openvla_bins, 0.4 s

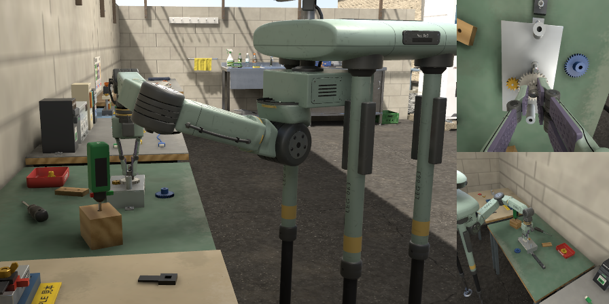R -280 47 1467, 0 98 20, 98 -4 22, 13. Base. Camera 444, 0 -98 -21

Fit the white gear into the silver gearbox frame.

128 130 128 128 128 128 0 128 128 128
